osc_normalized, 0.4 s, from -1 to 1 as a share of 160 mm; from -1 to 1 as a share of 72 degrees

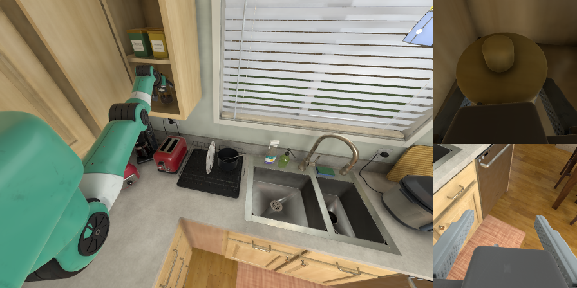R 535 -200 277, 84 0 -54, 0 -100 0, 80. L 104 936 588, 12 85 -51, 99 -14 0, 70. Base. Head 78 42. Camera 217 82 884, 16 73 -67, 98 -21 0

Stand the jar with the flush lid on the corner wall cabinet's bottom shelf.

[0.000, 0.000, 0.000, 0.000, 0.000, 0.000, -1.00, -0.004, -0.017, -0.114, -0.029, 0.006, 0.000, -0.49, 0.001, 0.002, 0.000, 0.000, 0.000]
